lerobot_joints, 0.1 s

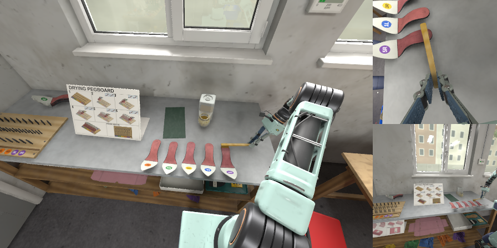R joints 27 70 -3 62 20 76 49, 515 -176 42, -24 46 -85, 97 9 -22, 13. Torso joints 405. Base. Head 6 49. Camera -2 143 759, 66 7 -75, 10 -99 0
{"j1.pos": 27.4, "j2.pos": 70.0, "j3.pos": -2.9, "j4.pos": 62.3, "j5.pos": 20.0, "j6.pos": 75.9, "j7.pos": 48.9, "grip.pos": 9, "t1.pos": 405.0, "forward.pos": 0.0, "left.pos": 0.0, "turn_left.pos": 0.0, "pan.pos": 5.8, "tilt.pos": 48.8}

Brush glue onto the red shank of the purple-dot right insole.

{"j1.pos": 27.4, "j2.pos": 71.0, "j3.pos": -2.3, "j4.pos": 60.3, "j5.pos": 20.7, "j6.pos": 75.5, "j7.pos": 48.9, "grip.pos": 6, "t1.pos": 405.1, "forward.pos": 0.0, "left.pos": 0.1, "turn_left.pos": 0.0, "pan.pos": 5.6, "tilt.pos": 48.7}
